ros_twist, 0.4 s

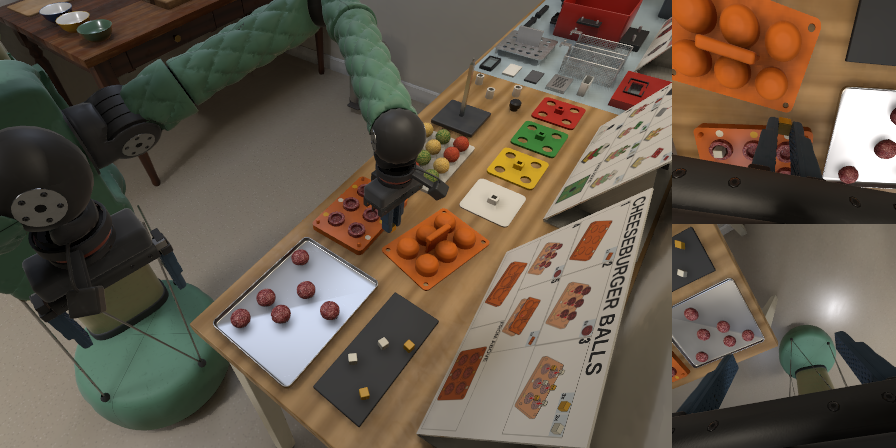R 637 77 1139, 0 0 -100, 0 -100 0, 110. L 644 533 950, 1 0 -100, 1 -100 0, 14. Base. Camera 1010 108 1579, -52 41 -75, 65 76 -4

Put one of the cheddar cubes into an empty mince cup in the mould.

right_twist: {linear: {x: 0.000, y: 0.001, z: 0.000}, angular: {x: 0.00, y: 0.00, z: 0.00}}
right_gripper: {position: 0.110}
left_twist: {linear: {x: -0.185, y: 0.088, z: 0.000}, angular: {x: 0.01, y: 0.02, z: 0.21}}
left_gripper: {position: 0.011}
cmd_vel: {linear: {x: 0.000, y: 0.000}, angular: {z: 0.000}}
